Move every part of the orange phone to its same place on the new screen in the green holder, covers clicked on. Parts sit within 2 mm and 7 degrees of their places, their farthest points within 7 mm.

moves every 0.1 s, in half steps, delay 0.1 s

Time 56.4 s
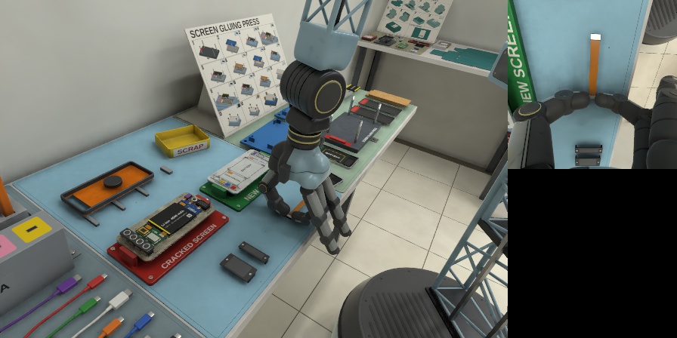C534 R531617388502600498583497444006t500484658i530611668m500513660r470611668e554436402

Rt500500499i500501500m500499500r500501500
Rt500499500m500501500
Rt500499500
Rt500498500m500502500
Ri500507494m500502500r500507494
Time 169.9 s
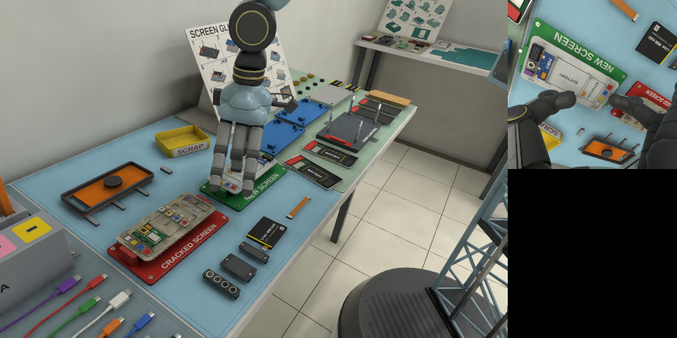C534 R499600405500600496500496400048t500463658i530624657m500534661r470624657e557432412

R434502410501444501500
R434500410501444501500
R432500412501444501500
R434500410501444501500
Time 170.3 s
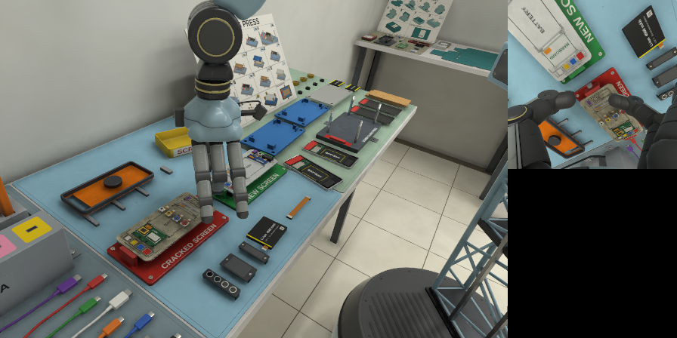C534 R485600386501600498540497408048t500463658i530624657m500534661r470624657e552440405

R434502410503444503500
R437504413501446504500
R445512424500454503500
R455522443500464503500
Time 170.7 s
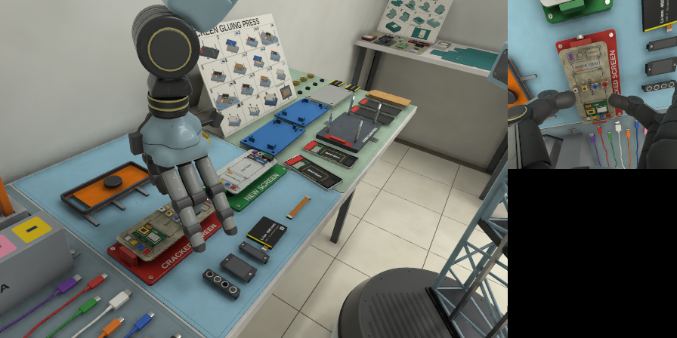C534 R472600368501600500573499431048t500463658i530624657m500535661r470624657e546451398

R470536462500476503500
R484542476500486503500
R494530489
R499510499499498501500
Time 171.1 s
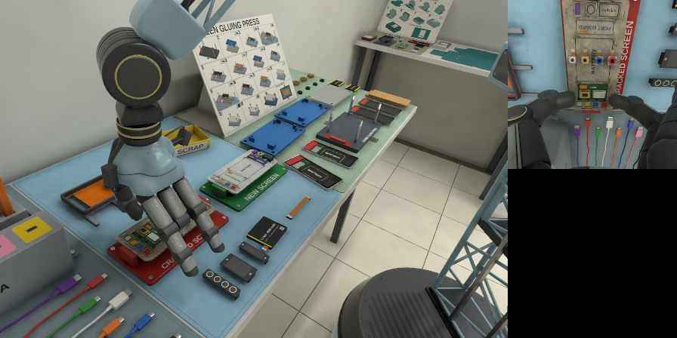C534 R466608360501600500583500444048t500463658i530624657m500535661r470624657e543460395

hold
hold
R500504500
R500508500500498500500
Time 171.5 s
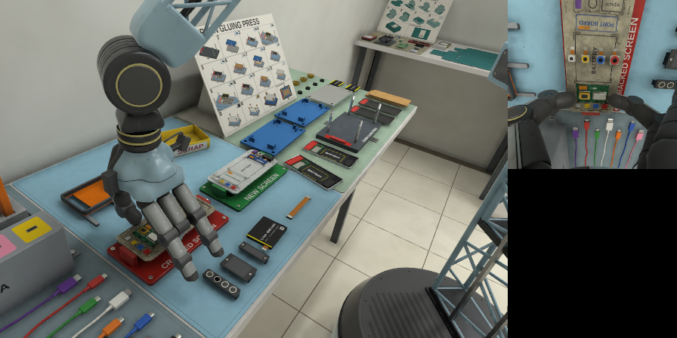C534 R466608360500600500583500444048t500463658i530624657m500535661r470624657e543460396

R501508501
R501506501
hold
R500500500
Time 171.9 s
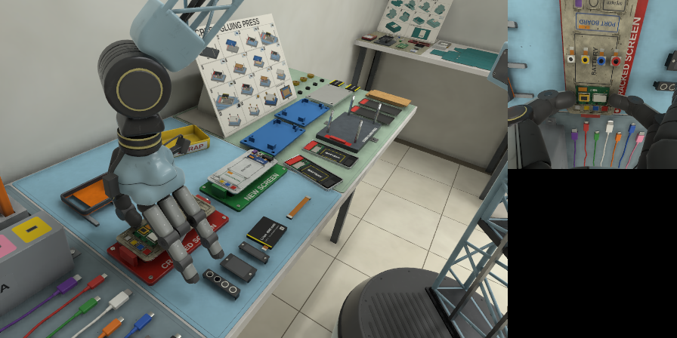C534 R466610360500600500584500445048t500463658i530624657m500535661r470624657e542461396

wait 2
Rt500503500m500497499
Rt500504500m500495499
Rt500504500
Rt500503500m500495500
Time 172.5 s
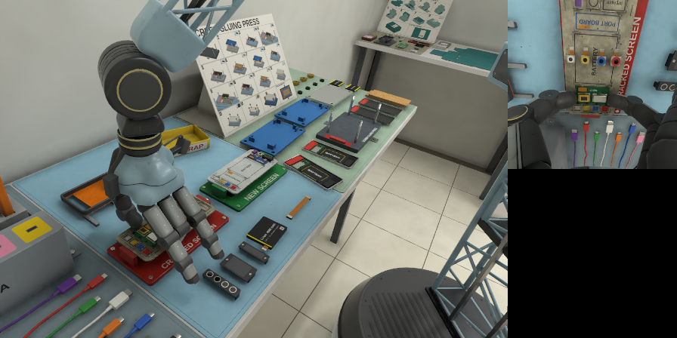C534 R466609360500600500584500445043t500466658i530624657m500532660r470624657e542461396

Rt500503499i500499501m500498499r500499501
Rt500504499i500493506m500496499r500494505
Rm500496498r500493506
Ri500492506r500492506
Ri500492506r500492506
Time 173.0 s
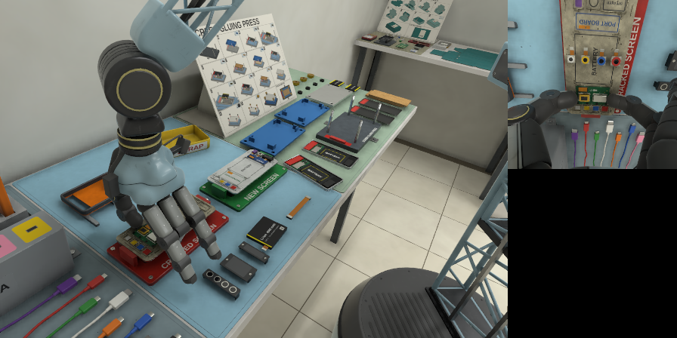C534 R466609360500600500584500445043t500466658i530617663m500532660r470618663e542461396

Ri500492506r500492506
Ri500492505r500492505
Rr500493504
R500496500
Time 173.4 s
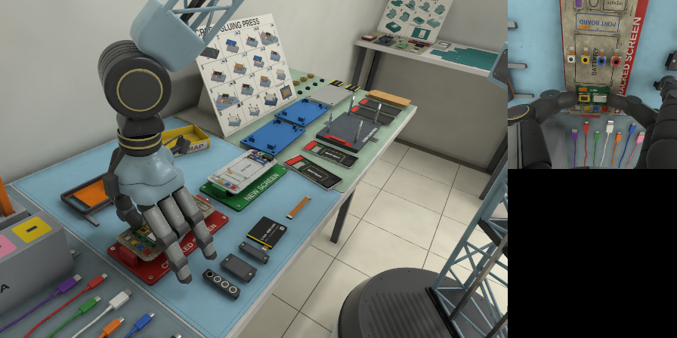C534 R466609360500600500584500445043t500466658i530608669m500532660r470607669e542461396

R500490500i500498501
R500482500r500499501
R501474504t500503499m500498500
R506470508t500500501i500518487m500500501r500519487
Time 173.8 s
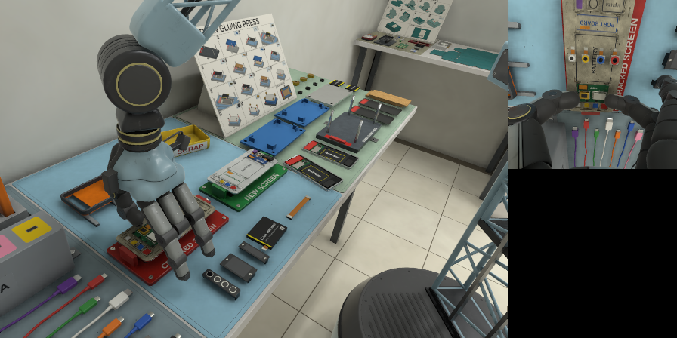C534 R466606361500600500584500445035t500469657i530606670m500528659r470606670e543458396

R514472522t500503501m500497502
R526480536t500504500m500496501
R536488555t500505500e517458525
R529496545t500504500m500495500e513470518
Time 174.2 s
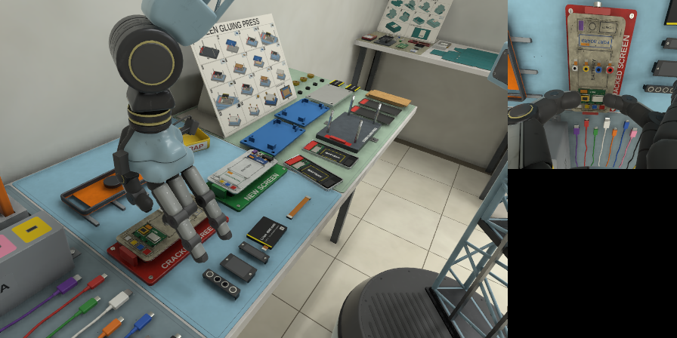C534 R471602368500600500584500445029t500473658i530624658m500525660r470624657e546451400

R513498521t500503500i500501499m500495500e506488508
Rt500503500m500495500
R500500500500500500500t500503500m500495500
Rt500504500m500495500
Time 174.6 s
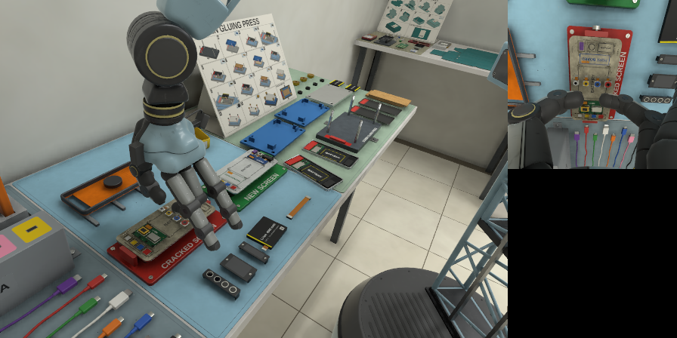C534 R473602370500600499584500445020t500476658i530624657m500519660r470624657e547449401

Rt500504499m500495500
Rt500504499m500495500
Rt500504500m500495500
Rt500504500m500495500
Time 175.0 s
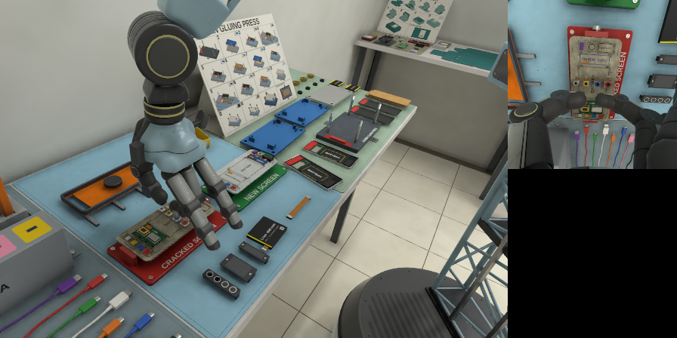C534 R473602371500600499584500445009t500480658i530624657m500513660r470624657e547449402

Rt500504500m500495500
Rt500505500m500495500
Rt500505500
R499500499t500498500m500508500
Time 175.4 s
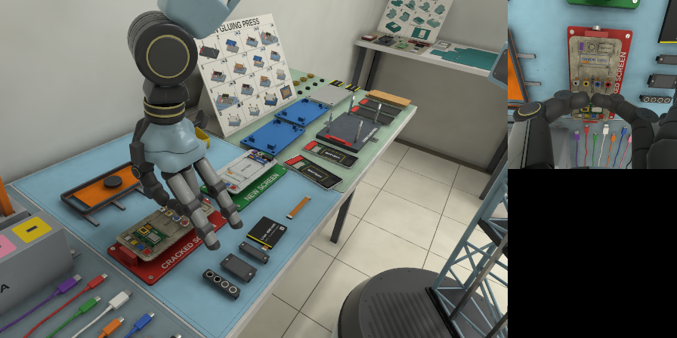C534 R473602371500600499584500445000t500485658i530624657m500507660r470624657e547449402

R497502494t500493500m500512500
R494504489501500499500t500489500m500514500
R488504483t500488499m500513500
R483504475t500488500m500512500
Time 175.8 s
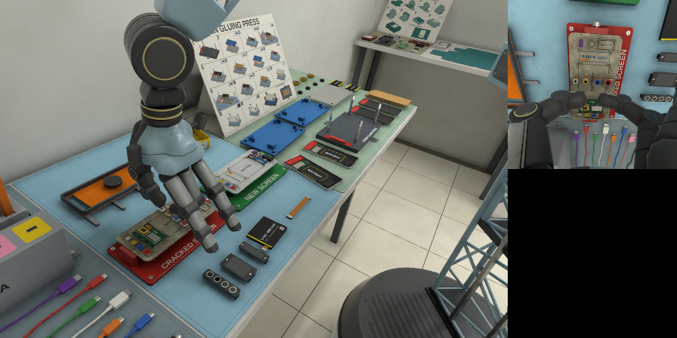C534 R471602368500600500584500445023t500476658i530624657m500522660r470624657e546451400

R481506468500502500500t500488500m500512500
R480508466t500490501m500509500
R481512471t500494500
R486518480
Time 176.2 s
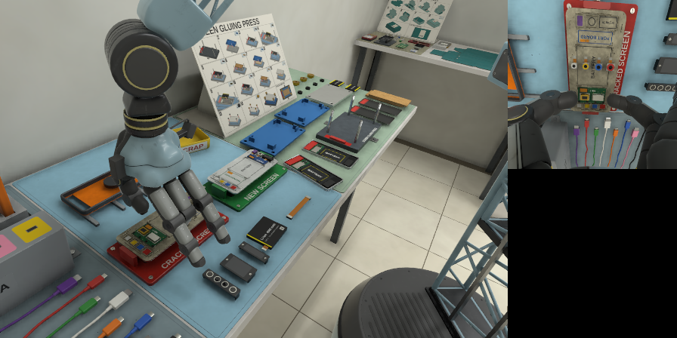C534 R467604362501600500583500444046t500464658i530625657m500534660r470624657e544456396

R491528489
R496524493
R500514497
hold
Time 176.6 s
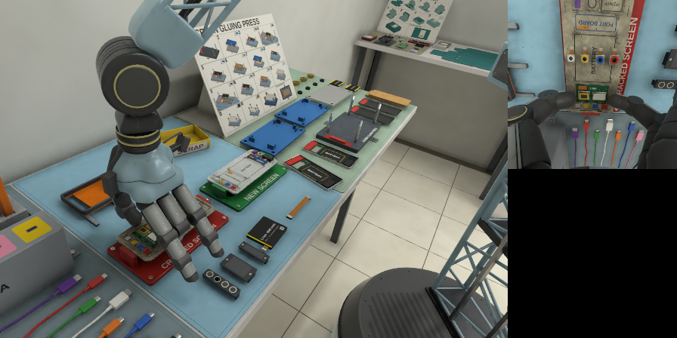C534 R466609360500600500583500444048t500463658i530625657m500534660r470624657e543460394

hold
R499498501
hold
R500500500
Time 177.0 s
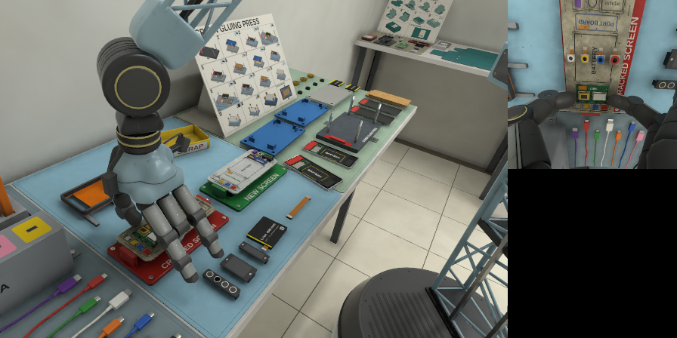C534 R466608360500600500583500444048t500463658i530625657m500534660r470624657e543460394

R500504500
R500508500
R499508501
R500506500
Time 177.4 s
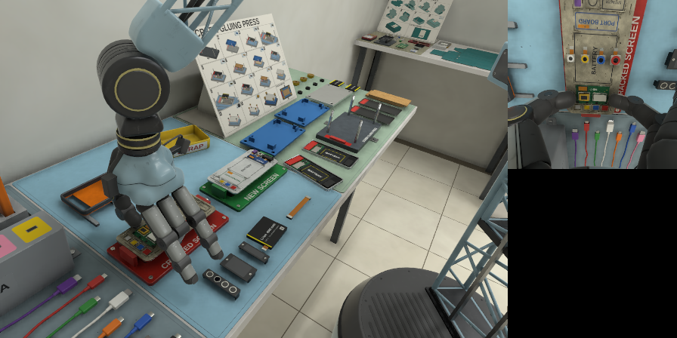C534 R466610360500600500583500444048t500463658i530625657m500534660r470624657e542461394

hold
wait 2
Rt500503500m500497500
Rt500504500m500495500
Rt500504500m500495500
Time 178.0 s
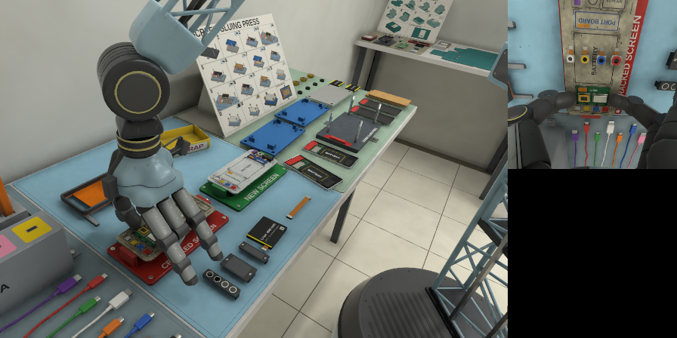C534 R466610360500600500583500444045t500464658i530625657m500533660r470624657e542461394

Rt500503500m500495500
Rt500503499i500499501m500497499r500499501
Rt500504499i500494505m500496498r500495504
Ri500493506r500493506
Ri500492506r500492506
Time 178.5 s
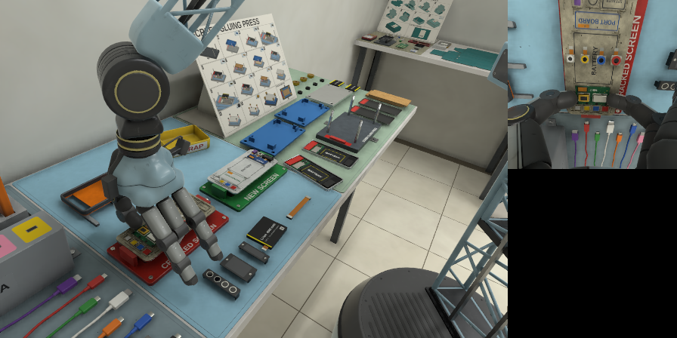C534 R466610360500600500583500444043t500466658i530621660m500532660r470621660e542461394

Ri500492506r500492506
Ri500492506r500492506
Ri500493505r500492505
R500498500i500493505
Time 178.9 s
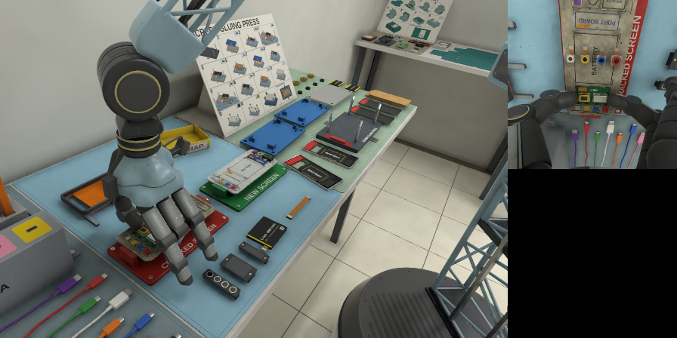C534 R466610360500600500583500444043t500466658i530612667m500532660r470612667e542461394

R500496500r500496502
R500490500r500497502
R500482500
R501474504
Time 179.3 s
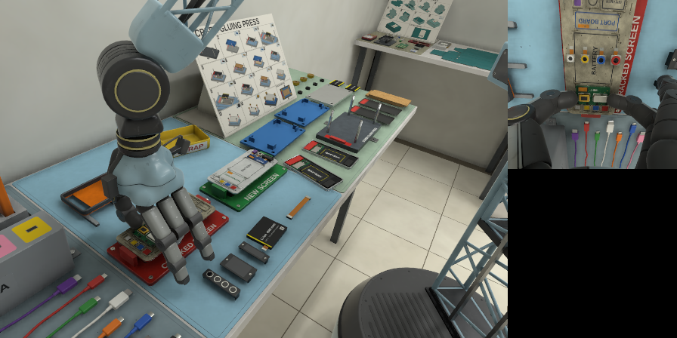C534 R466609360500600500583500444043t500466658i530606671m500532660r470606670e543460394

R504468510
R514470522
R526478536
R538488556
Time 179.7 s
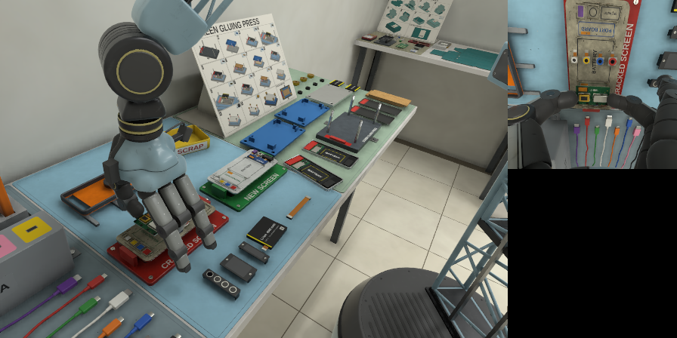C534 R468603363500600500583500444043t500466658i530606671m500532660r470605671e545453398

R548494571
R555498581
R556498583
R556500583
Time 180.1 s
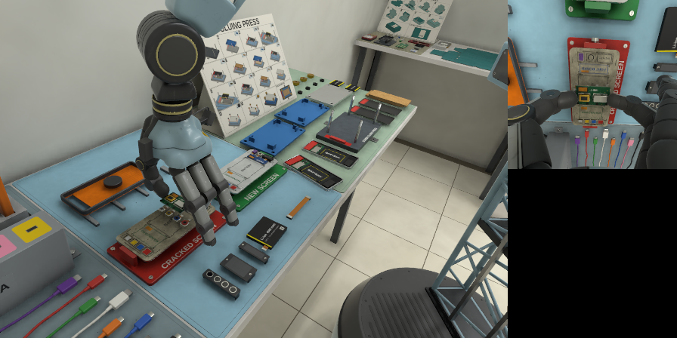C534 R478602378500600500583500444043t500466658i530606671m500532660r470605671e549445407

R556500583
R558500584
R556500583e522470544
R552502576
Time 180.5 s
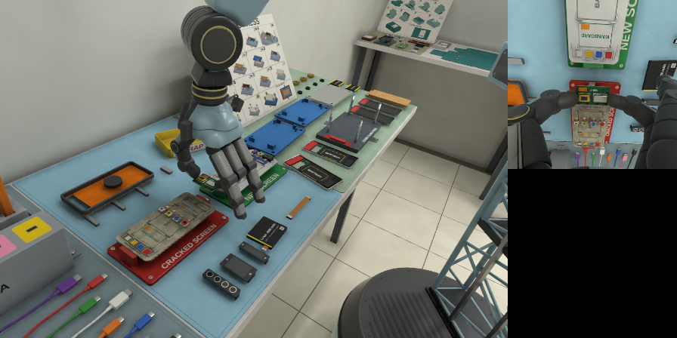C534 R490602396500600500583500444043t500466658i530606671m500532660r470605671e554438418

R543510564
R532520548
R520530528
R509530514
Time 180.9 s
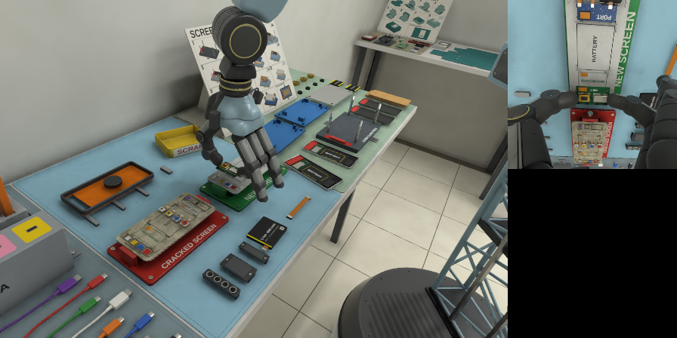C534 R498605408500600500583500444043t500466658i530606671m500532660r470605671e555437424

R504524504
R501512501
hold
hold
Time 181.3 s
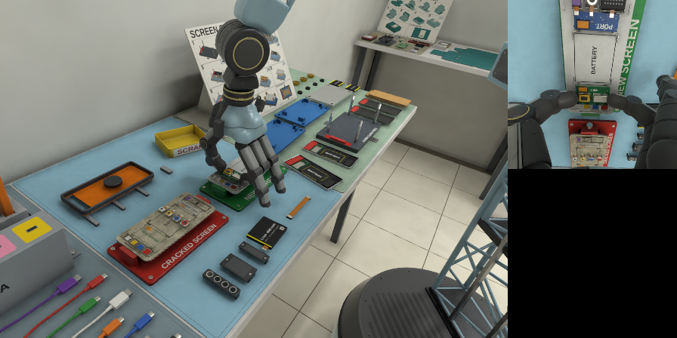C534 R499609409500600500583500444043t500466658i530606671m500532660r470605671e554439424

R497502500
R497504500
hold
R500502500
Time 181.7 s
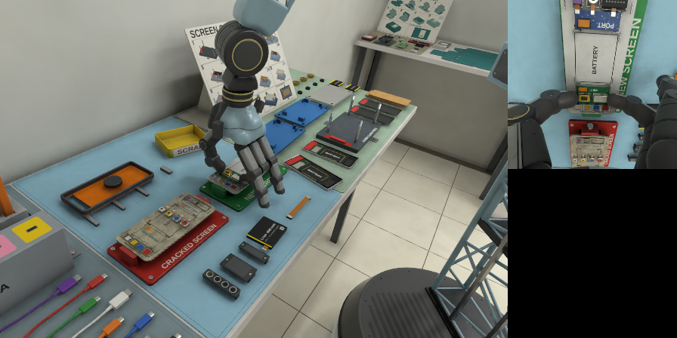C534 R499610409500600500583500444043t500466658i530606671m500532660r470605671e553440424

R500502500
hold
hold
R500500500
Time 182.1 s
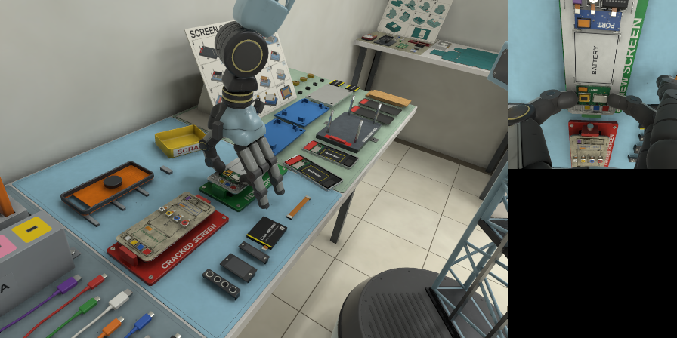C534 R499610409500600500583500444043t500466658i530606671m500532660r470605671e553440424

Rm500497499
Rt500501500m500499500
Rt500499500m500501500
hold
Rt500498500
Rt500497500i500508495m500502501r500508495
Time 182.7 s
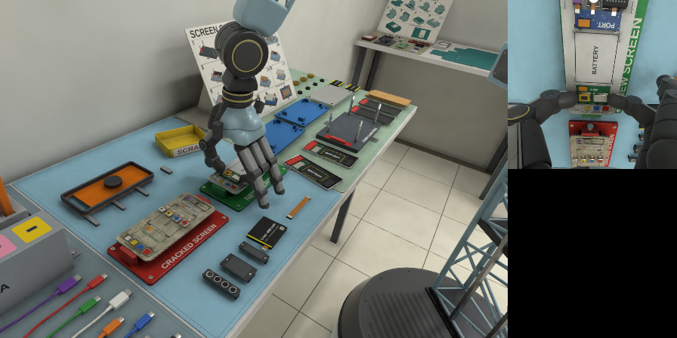C534 R499610409500600500583500444044t500466658i530606671m500533660r470605671e553440424

Ri500513491m500502500r500514491
Ri500513491r500515489
Ri500510492r500510492
Ri500506494r500505496
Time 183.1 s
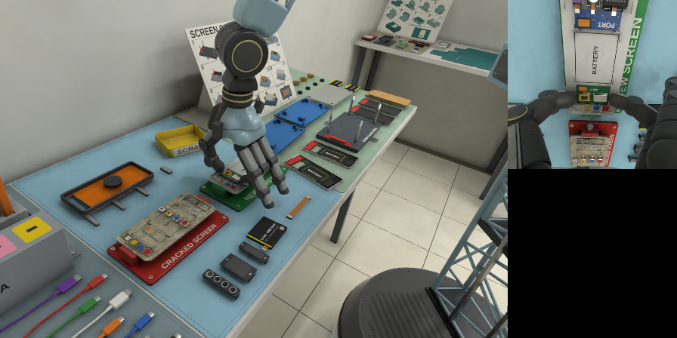C534 R499610409500600500583500444048t500463658i530619662m500535661r470619662e553440424

Rt500500499i500504496
Ri500504496r500505496
hold
R500498500
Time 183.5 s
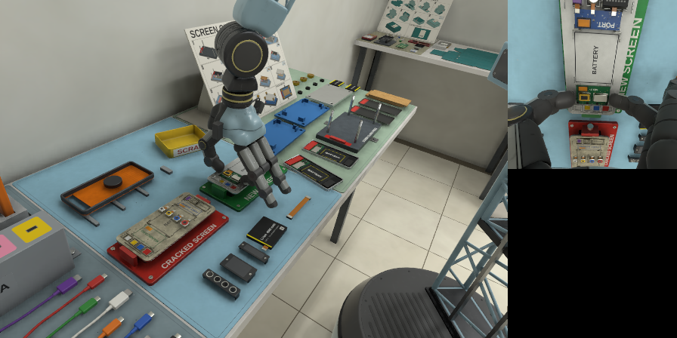C534 R499610409500600500583500444048t500463658i530621661m500535661r470623659e553440424

R500492500r500502498
R500482500500502500500t500501500i500504496m500498499r500502498
R500468500500506500500t500505500m500495499
R497458497500512500500t500508500m500491500
R493462493500528500500t500510500m500490500
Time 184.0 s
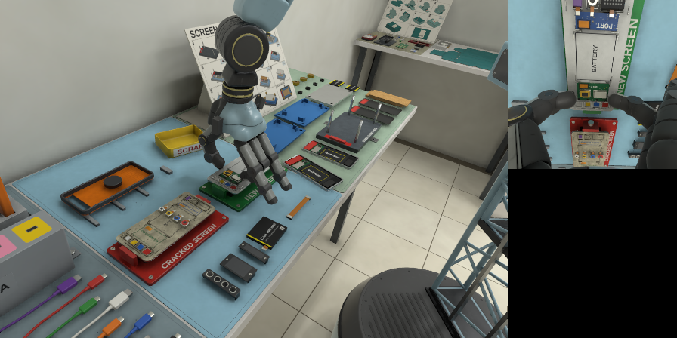C534 R498605409500600500581500442043t500466658i530620661m500532660r470622659e556436423

R491472489500544500500t500510500m500489500
R487486485499560499500t500510500m500489500
R484494482499570499500t500508500m500490500
R481498485499576499500t500507500m500495500e494504452
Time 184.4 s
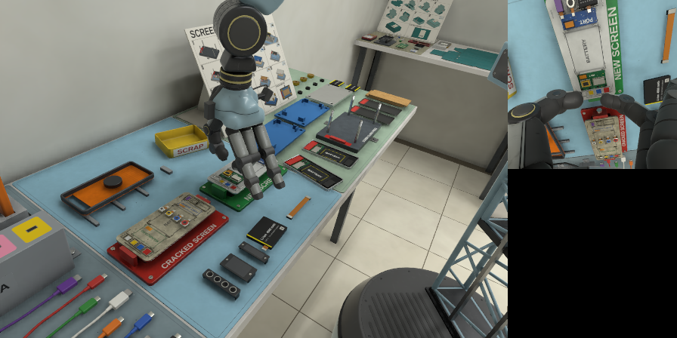C534 R496600406500600499550499414016t500478658i530620661m500517660r470622659e556434417

R481500482499576499500t500497499m500498499e494504449
R483500480497576500500t500501498i500502498m500492496r500500499
R481500482499578501500t500501500i500505496m500499500r500503498
R483500483499578501500t500504500
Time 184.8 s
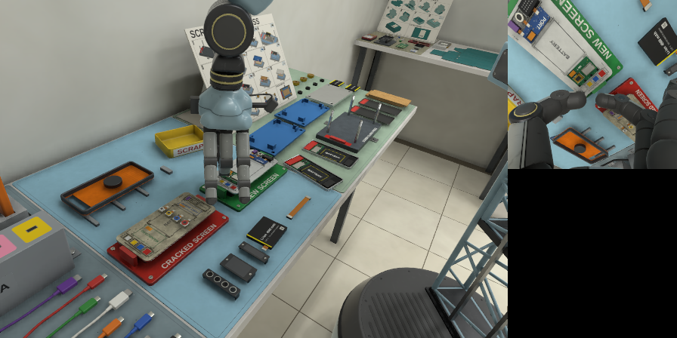C534 R492600403500600497503497400009t500479657i530619662m500512658r470620661e555435407

R483500480499576501500t500501500m500500501
R483500480499576501500t500505498i500501499m500492497r500498502
R483500480499576501500t500501501i500502498m500501501r500501499
R483500480499576501500t500502500m500499500
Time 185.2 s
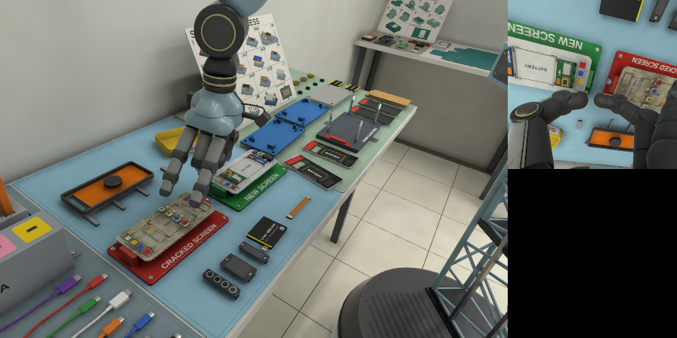C534 R489600399498600497449496414003t500483657i530622660m500509658r470623658e555436397

R484498482499576501500t500501501i500504496m500505502
R483498483499576501500r500504496e502510438
R483500483499578501500i500504496
R483500480500578503500
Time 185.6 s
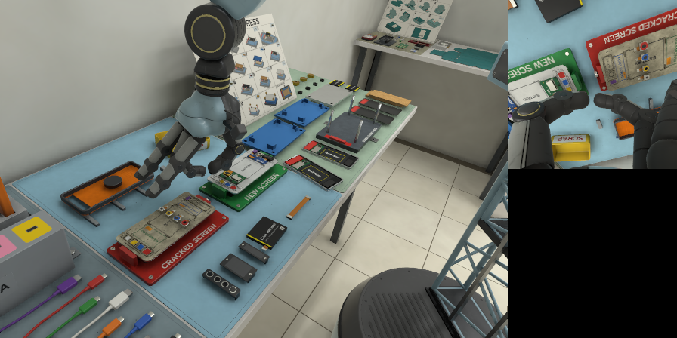C534 R485600395496600498411495455006t500484658i530622660m500513660r470621660e555438385

R483500480501576501500i500503497
R483498480501576501500
R483500480500576503500
R483502480501576504500
